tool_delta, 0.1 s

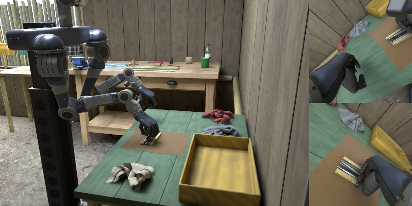R -37 563 1203, -1 100 0, 94 1 -35, 1, tips 17 34 106, 19 57 108, 6 45 64, -10 42 57, -22 41 52. L -51 502 1454, 0 100 1, -97 0 26, 11, tips 17 -29 107, 17 -65 108, 6 -44 74, -10 -40 66, -21 -39 59. Base. Camera 580, -1 30 95, 100 2 0

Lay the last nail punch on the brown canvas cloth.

R500500500500500500499t500503498i501497498m500500500r499500501l501499500 L500500500500500500499t500500500i500500499m500500500r500500500l501500499 B500500500
